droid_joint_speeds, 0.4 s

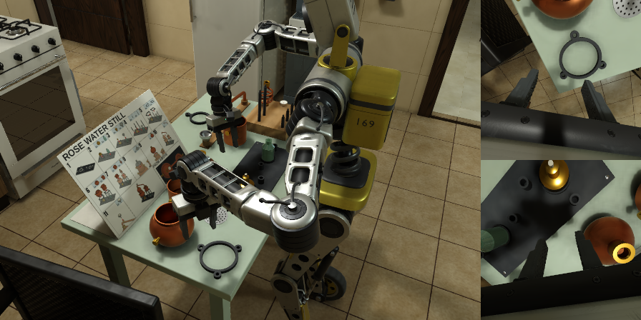R joints 87 17 -106 97 -80 68 -71, 359 6 113, -22 14 -97, 55 83 0, 42. L joints 110 106 -120 129 -101 85 -13, 263 408 149, 0 0 -100, -62 -78 0, 66. Torso joints 462. Base. Camera -114 1033 945, 30 -72 -62, -92 -39 0

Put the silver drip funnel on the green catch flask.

[-0.04, 0.18, 0.08, -0.56, 0.17, 0.22, -0.74, 0.62, 0.00, 0.00, 0.00, 0.00, 0.00, 0.00, 0.00, 0.40, 0.000, 0.000, 0.000, 0.000]
